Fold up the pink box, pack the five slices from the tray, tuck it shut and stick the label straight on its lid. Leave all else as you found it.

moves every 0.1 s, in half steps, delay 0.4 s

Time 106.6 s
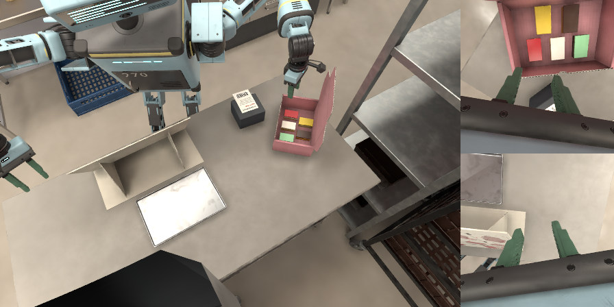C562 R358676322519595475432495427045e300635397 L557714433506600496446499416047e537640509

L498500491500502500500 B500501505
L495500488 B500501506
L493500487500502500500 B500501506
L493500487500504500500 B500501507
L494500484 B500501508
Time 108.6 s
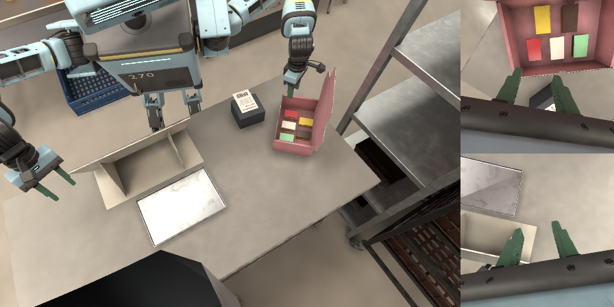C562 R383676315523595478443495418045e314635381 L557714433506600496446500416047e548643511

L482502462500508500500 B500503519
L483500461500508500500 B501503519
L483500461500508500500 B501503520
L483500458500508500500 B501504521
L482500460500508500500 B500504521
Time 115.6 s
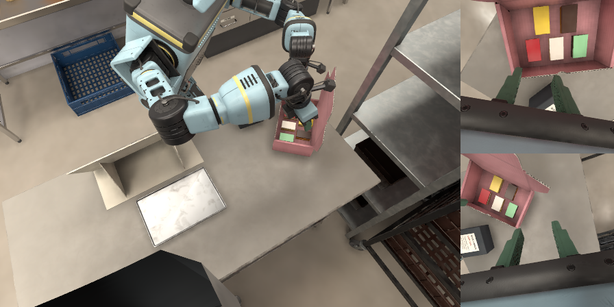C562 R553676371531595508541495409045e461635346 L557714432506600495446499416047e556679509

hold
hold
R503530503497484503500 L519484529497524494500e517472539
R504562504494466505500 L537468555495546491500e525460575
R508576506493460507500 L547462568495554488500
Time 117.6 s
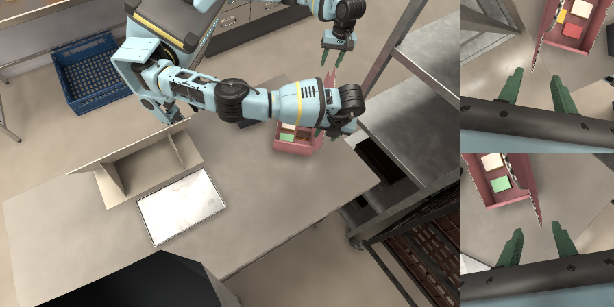C562 R575697370500599511597503475045e499649375 L593697451494599490403496523044e559664521

L500502500
hold
R504502499 L501504499
hold
hold
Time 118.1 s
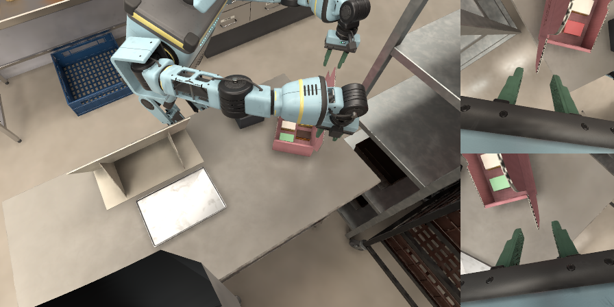C562 R576697370500599511597503476045e500649376 L594697451494599491403497524044e559663520

hold
L500500500
R500502500500500500492 L500502500500500500493
R500524503500498500500 L497524500499498499500
R497552506499498499485 L493550498500498497489e501524516
R497558506 L493556495e500526511
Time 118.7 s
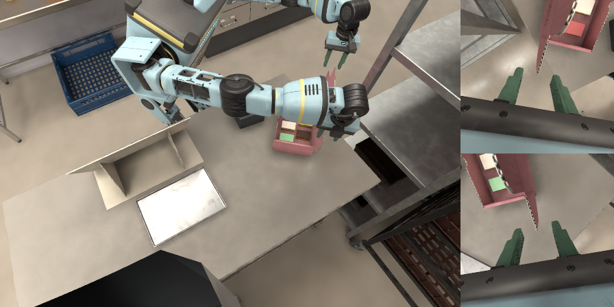C562 R576697370500599511597503476045e500650377 L594698451494599491403497524044e559663520

R498544504 L497544494e498522504
R498526504 L499526499e500514503
L500510500
R500500500 L500500500
R500500500500500500474 L499500499500500500474
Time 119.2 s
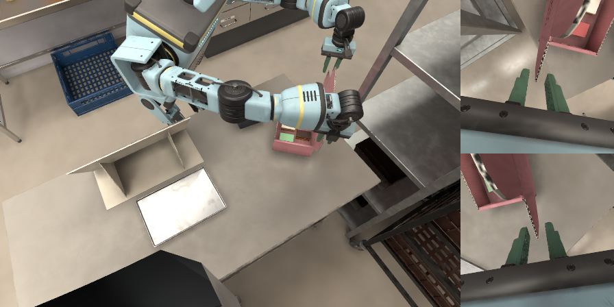C562 R576707371500599510597502476026e499654373 L593707450495599491403498524026e559669522

hold
R500500500 L500500500
hold
L500500500500498500500
R494500500500512500500 L496498501500488500500
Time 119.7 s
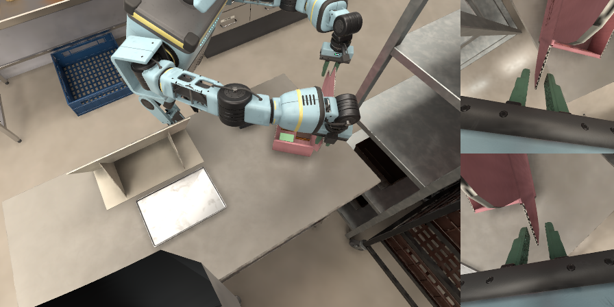C562 R576709371500599510597502477016e498654372 L593709450495599491403498524010e559669522

R487498504500528500500 L489498502500472500500
R484498506499536501500 L484498501500464500500
R484498506500538503500 L483498502500462500500
R486500508500538503500e481486482 L483500499500462500500
R484500509499538501500 L485500498500462500500
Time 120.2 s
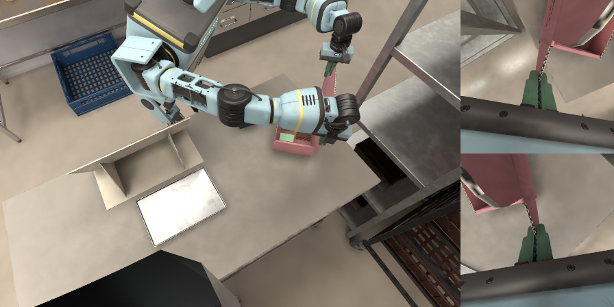C562 R575709371501599510596502471002e496654369 L592709450496599491402498517002e560670523

R485498511499538501500 L485500498500462500500
R485500511499538501500 L483500497500462500500
R488500511500538503500 L485500495500462500500
R490500512500538503500 L486498494500462500500
R490498512499538501500e492486494 L488500492500462500500
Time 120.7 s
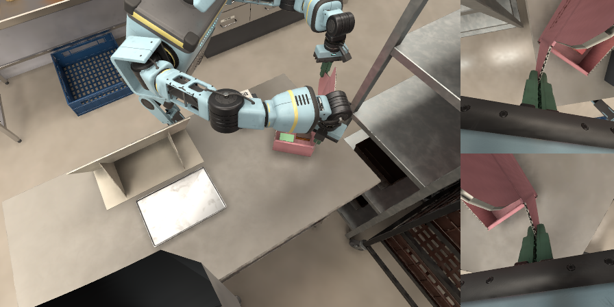C562 R571709373504600508580502440002e491650363 L588709450500600491402498482002e560671526

R488498514499538501500e492484497 L486500491499462499500e501498499
R491498514499538501500e493484498 L486500491499462499500
R492500515500538503500 L488500490500462500500
R492502515500538500500 L488500490499462499500
R491502517500536497500 L485502489497464494500
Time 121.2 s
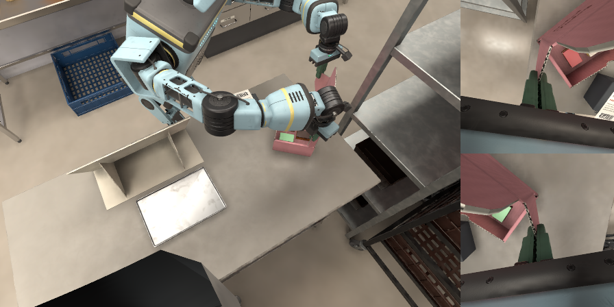C562 R568709376507600506554501416002e488648360 L584709449503600492414499449002e560672525

R488502517499536493500 L482504489496464493500
R487504518498536491500 L482504489496464490500
R487504518499536490500 L482504489495464488500
R489504518500536492500e489482497 L482506489493464490500
R489506518502536490500 L483506488493464490500
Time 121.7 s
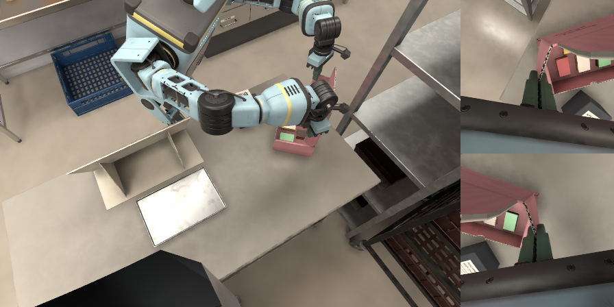C562 R566709381512599501519499402002e485645359 L579709446509599494439501421002e559673523

R489506518502536487500 L483508488492464488500
R488510517502534485500 L483510488491466484500
R488510517502532482500 L483510491489468483500
R485514514501528477500 L480516494488474478500e500510503
R481518512500520473500e476488486 L479520498488482473500
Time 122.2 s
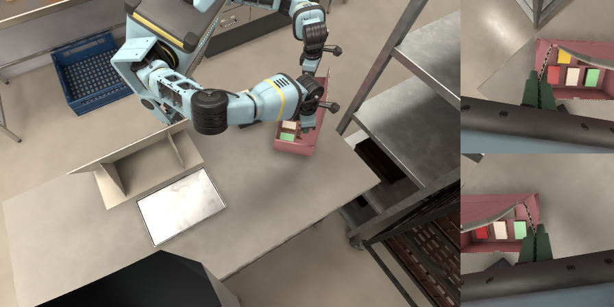C562 R563710385521598496489498401002e481641356 L575711443520598494465502406002e559675521

R478524509497512470500e475498482 L476524503488490470500
R474526507494506467500e474508478 L474526505490494466500
R474530505493502466500 L477530505491498464500
R479532503493502466500 L480530505490500463500
R481534504493502466500 L481534506491500464500
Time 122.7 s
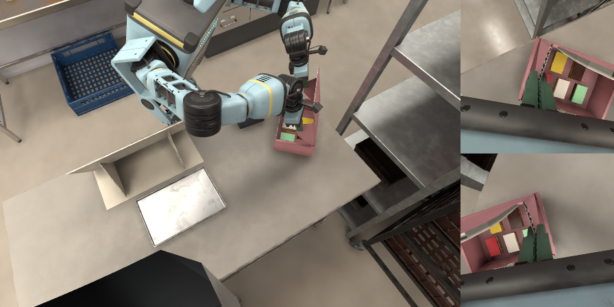C562 R559715390544589488467504406002e476639353 L569715441544589491487496401002e558678522

R483534502493500466500 L483534505491498464500
R484534501493500466500 L484534504490498463500
R487532501494502464500 L487534504490500463500
R492524500497502476500 L491524502494500476500
Re499514499
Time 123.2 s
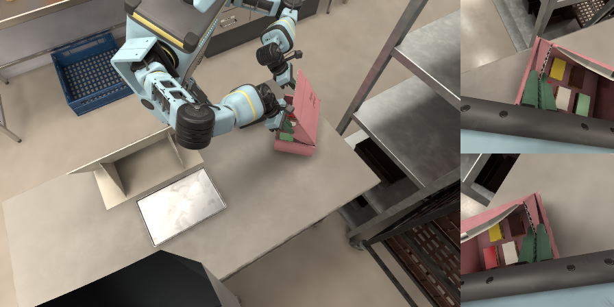C562 R553723391570569481468507405002e471650347 L563724443571569484485492401002e557685522

hold
R501500499 L501500501499500499500
hold
hold
L501500501499498499522
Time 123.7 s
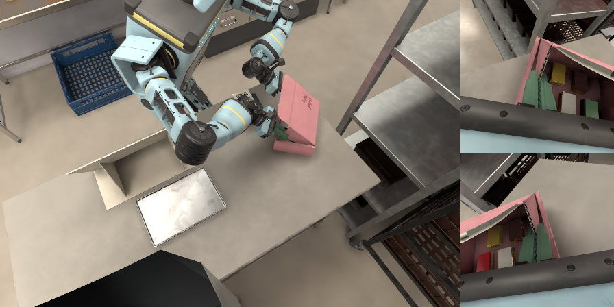C562 R551728392581555479470509405002e471660345 L561728443581555481484491402002e555689520

hold
hold
hold
L497500500
L476490509507506502500e504488496
